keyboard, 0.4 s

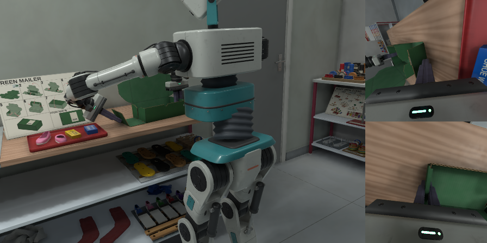R -44 385 1590, 1 100 1, -82 1 -57, 9. L -347 373 1379, 63 62 47, -53 78 -32, 0. Base. Camera 1253, -2 28 96, 100 6 0

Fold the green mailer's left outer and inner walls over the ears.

R> x3 L> d10 f7 w7 k3 j4
